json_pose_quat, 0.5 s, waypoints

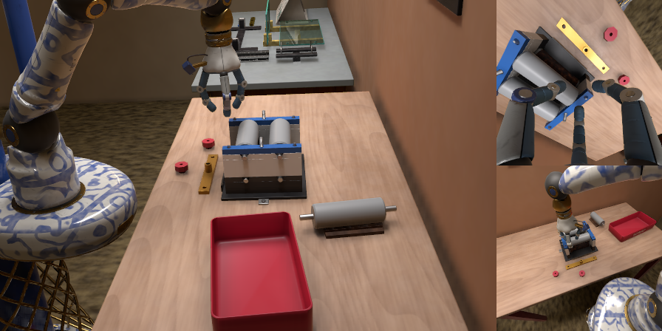R 365 304 169, 2 -1 -100, -55 84 -2, 47, tips 0 -32 146, 27 15 147, -27 16 147. Base. Camera 934 -811 627, -38 81 -44, 92 39 -6
{"arm": {"position": [0.365, 0.304, 0.169], "rotation": [0.006, -0.286, 0.958, -0.008], "gripper": 0.047, "thumb": [0.000, -0.032, 0.146], "index": [0.027, 0.015, 0.147], "middle": [-0.027, 0.016, 0.147]}, "base": [0.000, 0.000, 0.000]}

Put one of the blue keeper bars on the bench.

{"arm": {"position": [0.431, 0.369, 0.165], "rotation": [0.003, -0.178, 0.984, 0.001], "index": [0.027, 0.015, 0.146], "middle": [-0.028, 0.016, 0.147]}}
